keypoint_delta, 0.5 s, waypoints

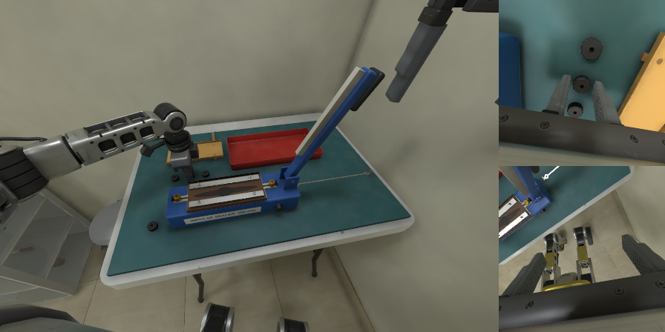R 232 98 205, 0 100 0, 99 0 -16, 110. L -194 464 399, 0 100 0, -19 0 98, 33. Base. Head 9 47. Camera 495, 0 73 68, 100 0 0

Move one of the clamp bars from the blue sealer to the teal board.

R500500500 L500488500 B500500500 E499499
